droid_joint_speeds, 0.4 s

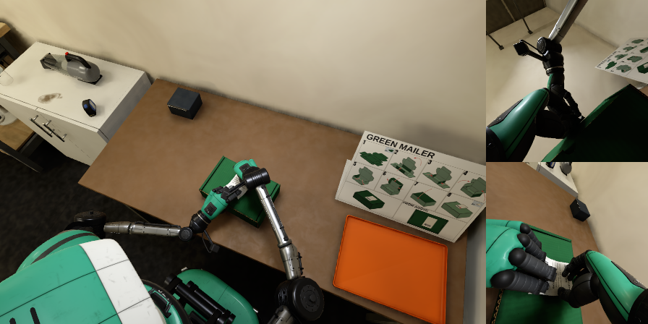R joints 70 17 -64 82 61 -66 -9, 558 62 108, 6 -6 -100, 46 89 -3, 21, tips 15 29 124, 21 65 125, 4 65 125, -12 65 122, -28 67 110. L joints 22 42 -60 116 106 51 -85, 504 64 106, 89 -9 -45, -42 22 -88, 0, tips 16 -43 123, 23 -55 125, 7 -57 126, -10 -43 56, -22 -42 51. Torso joints 239. Base. Camera 240 -224 1027, 36 32 -87, 56 -83 -7

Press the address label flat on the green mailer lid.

[-0.06, -0.06, -0.04, -0.09, -0.06, 0.09, -0.02, 0.79, 0.000, 0.000, 0.000, 0.000, 0.000, 0.000, 0.000, 0.000, 0.000, 0.000, 0.000, 0.000, 0.000, 0.000, 0.000, 0.00, 0.00, 0.01, 0.00, 0.01, -0.01, 0.01, 0.84, -0.003, 0.034, 0.001, 0.001, -0.024, 0.001, 0.000, -0.021, 0.000, 0.000, 0.003, 0.008, 0.000, 0.003, 0.008, 0.000, 0.000, 0.000, 0.000]
